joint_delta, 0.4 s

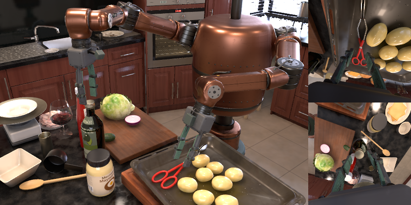R joints 105 70 -97 55 112 -97 106, 652 -552 298, 0 0 -100, 98 -19 0, 61. L joints 87 11 -71 65 73 -67 26, 704 -199 97, 28 -31 -91, 73 68 0, 46. Torso joints 459. Camera 1575 -156 766, -88 -15 -46, -16 99 -1

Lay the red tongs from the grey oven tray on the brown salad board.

R571632495693506466577500 L492481494469492518487500
